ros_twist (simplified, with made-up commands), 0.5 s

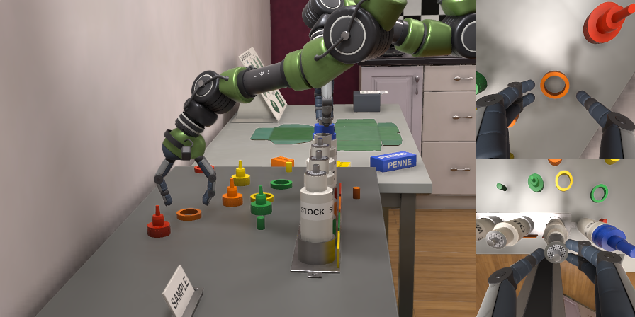R 314 -75 201, 0 -1 -100, 10 -100 2, 30, tips 0 -24 146, 12 23 147, -12 23 146. L 607 22 44, -1 0 -100, 98 18 -1, 64, tips 0 41 146, 12 -40 147, -12 -40 147. Base. Camera 273 1463 483, 15 -96 -23, -99 -14 -3

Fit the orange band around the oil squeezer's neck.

right_twist: {linear: {x: 0.010, y: 0.001, z: -0.039}, angular: {x: -0.03, y: -0.11, z: 0.00}}
right_gripper: {position: 0.016}
right_thumb: {thumb_x: 0.000, thumb_y: 0.000, thumb_z: 0.000}
right_index: {index_x: 0.000, index_y: 0.000, index_z: 0.000}
right_middle: {middle_x: 0.000, middle_y: 0.000, middle_z: 0.000}
left_twist: {linear: {x: -0.001, y: 0.002, z: -0.054}, angular: {x: 0.00, y: 0.00, z: 0.00}}
left_gripper: {position: 0.053}
left_thumb: {thumb_x: 0.000, thumb_y: -0.014, thumb_z: 0.000}
left_index: {index_x: 0.000, index_y: 0.014, index_z: 0.000}
left_middle: {middle_x: 0.000, middle_y: 0.014, middle_z: 0.000}
cmd_vel: {linear: {x: 0.000, y: 0.000}, angular: {z: 0.000}}
